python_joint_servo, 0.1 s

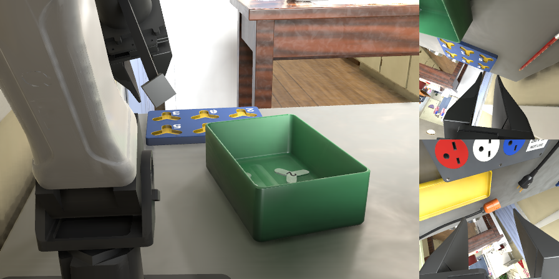R joints -29 -11 120 53 52 -36, 322 -349 114, 50 43 -75, -30 90 31, 75. L joints -3 -36 139 39 84 10, 295 288 107, 63 -7 -78, -12 98 -19, 23. Camera -246 215 267, 93 0 -38, 0 -100 -1
right.servo_j([-0.510, -0.188, 2.100, 0.934, 0.906, -0.622])
right.gripper.move(0.075)
left.servo_j([-0.059, -0.631, 2.422, 0.676, 1.464, 0.166])
left.gripper.move(0.023)

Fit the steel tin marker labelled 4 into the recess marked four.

left.servo_j([0.063, -0.594, 2.376, 0.741, 1.457, 0.050])
